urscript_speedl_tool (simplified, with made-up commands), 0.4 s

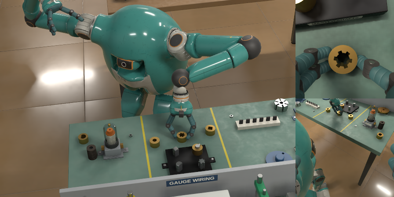R -411 1058 1862, 60 49 -64, -71 -4 -70, 126, tips 0 -75 146, 12 74 147, -12 74 147. L 55 1337 1435, -3 94 -33, -100 0 8, 32, tips 0 23 145, 12 -26 146, -12 -25 146. Base. Camera 1360, -4 62 78, 100 6 0

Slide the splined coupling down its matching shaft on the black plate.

right: speedl(in_tool([0.000, 0.000, 0.000, 0.00, 0.00, 0.00]), a=5)
right: rq_move(0)
right: set_thumb([0.000, 0.000, 0.000])
right: set_index([0.000, 0.000, 0.000])
right: set_middle([0.000, 0.000, 0.000])
left: speedl(in_tool([0.021, -0.001, -0.052, 0.01, -0.01, -0.02]), a=5)
left: rq_move(223)
left: set_thumb([0.000, -0.020, -0.010])
left: set_index([0.000, 0.017, -0.004])
left: set_middle([0.000, 0.019, -0.008])
set_base([0.000, 0.000, 0.000])
